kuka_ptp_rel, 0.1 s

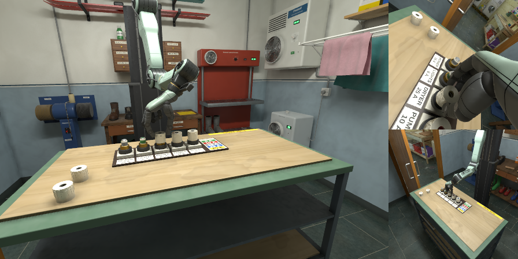R joints -12 11 90 -37 -110 98, 533 -29 97, 0 0 -100, -12 -99 0, 38, tips 19 26 148, 31 83 150, 7 82 149, -13 52 68. Torso joints 835. Base. Camera 1236 -121 300, -91 31 -27, 32 95 -2

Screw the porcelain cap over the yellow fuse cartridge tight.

PTP_REL {A1 -0.15, A2 -2.18, A3 2.88, A4 -0.37, A5 3.30, A6 -5.74}
GRIP(43.0)
SET_thumb({thumb_x -0.1, thumb_y -3.3, thumb_z 0.0})
SET_index({index_x 0.0, index_y 3.2, index_z 0.0})
SET_middle({middle_x 0.0, middle_y 4.2, middle_z 0.0})
